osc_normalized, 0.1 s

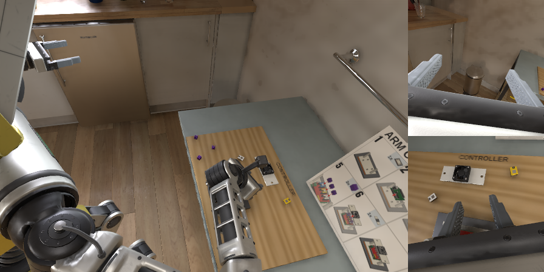R 506 -311 85, 67 -13 -73, -20 -98 -1, 44. L 339 413 254, 99 -8 -14, -9 -100 -3, 110. Base. Camera 112 -441 726, 49 43 -76, 71 -71 5

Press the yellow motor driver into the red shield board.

[0.021, -0.026, -0.002, -0.011, 0.003, -0.118, 0.19, 0.000, 0.000, 0.000, 0.000, 0.000, 0.000, -1.00, 0.000, 0.000, 0.000]
